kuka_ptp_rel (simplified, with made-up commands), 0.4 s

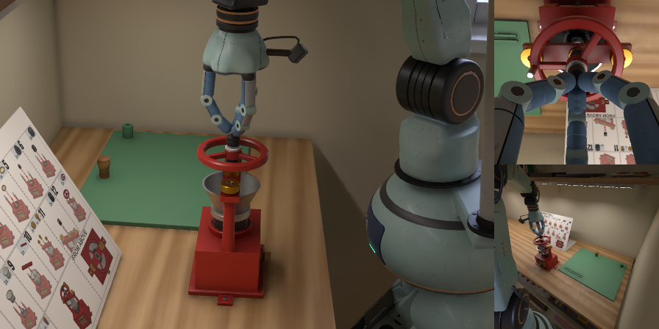R joints -38 5 100 -6 69 -20, 339 255 267, -1 -1 -100, 50 87 -1, 4, tips 0 -10 147, 9 5 147, -8 5 147. Torso joints 269. Base. Camera 312 1267 692, 0 -90 -44, -100 -3 4

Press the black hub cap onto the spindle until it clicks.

PTP_REL {A1 0.24, A2 1.06, A3 1.94, A4 -0.09, A5 -2.94, A6 0.07}
GRIP(4.2)
